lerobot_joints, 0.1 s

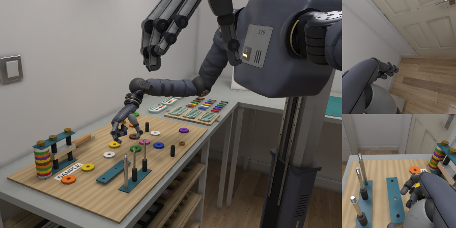R joints 4 33 -11 103 62 -62 1, 471 -187 960, -16 46 -87, 94 34 1, 38, tips 16 10 115, 15 82 115, 6 44 74, -10 41 66, -21 40 59. L joints 70 74 -30 107 79 -98 25, 480 414 1362, 0 0 -100, -100 0 0, 96, tips 15 12 123, 21 -106 124, 4 -106 125, -13 -107 122, -28 -104 102. Torso joints 870. Camera 623 767 1423, -29 -89 -35, -96 29 4
{"right_j1.pos": 3.8, "right_j2.pos": 32.7, "right_j3.pos": -11.0, "right_j4.pos": 102.6, "right_j5.pos": 62.3, "right_j6.pos": -61.9, "right_j7.pos": 0.6, "right_grip.pos": 39, "right_thumb_x.pos": 15.7, "right_thumb_y.pos": 10.4, "right_thumb_z.pos": 114.9, "right_index_x.pos": 15.5, "right_index_y.pos": 82.5, "right_index_z.pos": 114.8, "right_middle_x.pos": 6.2, "right_middle_y.pos": 43.9, "right_middle_z.pos": 74.0, "right_ring_x.pos": -9.8, "right_ring_y.pos": 40.7, "right_ring_z.pos": 66.4, "right_little_x.pos": -21.0, "right_little_y.pos": 39.5, "right_little_z.pos": 59.1, "left_j1.pos": 70.2, "left_j2.pos": 74.4, "left_j3.pos": -30.1, "left_j4.pos": 107.3, "left_j5.pos": 78.8, "left_j6.pos": -97.7, "left_j7.pos": 24.8, "left_grip.pos": 100, "left_thumb_x.pos": 15.1, "left_thumb_y.pos": 12.0, "left_thumb_z.pos": 123.1, "left_index_x.pos": 21.1, "left_index_y.pos": -105.7, "left_index_z.pos": 124.2, "left_middle_x.pos": 4.0, "left_middle_y.pos": -106.2, "left_middle_z.pos": 125.3, "left_ring_x.pos": -12.5, "left_ring_y.pos": -106.9, "left_ring_z.pos": 121.5, "left_little_x.pos": -28.1, "left_little_y.pos": -104.4, "left_little_z.pos": 102.2, "t1.pos": 870.3}

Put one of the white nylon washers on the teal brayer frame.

{"right_j1.pos": 6.3, "right_j2.pos": 31.8, "right_j3.pos": -10.3, "right_j4.pos": 92.5, "right_j5.pos": 64.5, "right_j6.pos": -59.1, "right_j7.pos": -6.1, "right_grip.pos": 34, "right_thumb_x.pos": 15.7, "right_thumb_y.pos": 15.4, "right_thumb_z.pos": 111.9, "right_index_x.pos": 15.5, "right_index_y.pos": 79.4, "right_index_z.pos": 114.8, "right_middle_x.pos": 6.2, "right_middle_y.pos": 43.4, "right_middle_z.pos": 73.5, "right_ring_x.pos": -9.8, "right_ring_y.pos": 40.7, "right_ring_z.pos": 65.4, "right_little_x.pos": -20.8, "right_little_y.pos": 39.5, "right_little_z.pos": 59.1, "left_j1.pos": 70.3, "left_j2.pos": 74.4, "left_j3.pos": -30.1, "left_j4.pos": 107.3, "left_j5.pos": 78.8, "left_j6.pos": -97.8, "left_j7.pos": 24.8, "left_grip.pos": 100, "left_thumb_x.pos": 15.1, "left_thumb_y.pos": 12.0, "left_thumb_z.pos": 123.1, "left_index_x.pos": 21.1, "left_index_y.pos": -105.7, "left_index_z.pos": 124.2, "left_middle_x.pos": 4.0, "left_middle_y.pos": -106.2, "left_middle_z.pos": 125.3, "left_ring_x.pos": -12.5, "left_ring_y.pos": -106.9, "left_ring_z.pos": 121.5, "left_little_x.pos": -28.1, "left_little_y.pos": -104.4, "left_little_z.pos": 102.2, "t1.pos": 870.1}
